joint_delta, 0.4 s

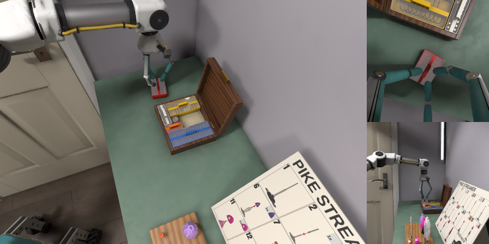R joints 129 3 116 60 54 81 14, 728 -495 60, 0 0 -100, -36 93 0, 25, tips 0 -19 199, 16 9 200, -16 9 199. Torso joints 175. Base. Camera 206 -689 645, 52 9 -85, 19 -98 1

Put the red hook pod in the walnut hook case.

R499498505508503491491500t500500500i500500500m500500500 B500500500
